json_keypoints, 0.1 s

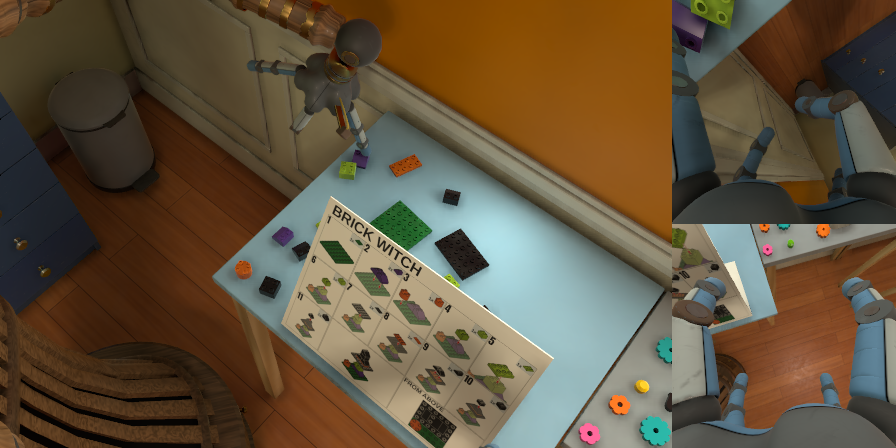R 645 -416 237, 49 9 -87, -36 -89 -29, 195, tips 0 -110 179, 109 0 179, 0 109 179, -109 0 179. L 588 458 81, -31 29 -90, -67 -74 -1, 51, tips 0 36 179, 147 0 157, 0 -35 178, -146 0 157. Base. Camera 460 -470 1198, 10 50 -86, 97 -22 -2
{"right": {"points": [586.9, -427.3, 341.1, 683.5, -320.6, 268.4, 606.8, -511.7, 205.2], "thumb": [0.0, -109.6, 178.9], "index": [109.4, 0.0, 179.0], "middle": [0.0, 109.4, 179.0], "ring": [-109.4, 0.0, 179.0]}, "left": {"points": [625.9, 423.3, 189.8, 564.6, 431.8, 81.1, 612.2, 484.9, 81.7], "thumb": [0.0, 35.8, 178.9], "index": [146.9, 0.2, 156.7], "middle": [0.0, -35.1, 178.4], "ring": [-146.0, 0.0, 157.4]}, "base": [0.0, 0.0, 0.000]}

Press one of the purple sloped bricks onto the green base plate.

{"right": {"points": [587.3, -427.0, 340.9, 683.9, -320.4, 268.0, 607.2, -511.6, 205.1]}, "left": {"points": [626.3, 422.8, 196.4, 563.7, 431.4, 88.3, 611.1, 484.4, 88.4], "thumb": [0.0, 36.6, 178.8], "index": [145.2, 0.6, 158.3], "middle": [0.0, -35.4, 178.5], "ring": [-146.1, 0.0, 157.4]}}
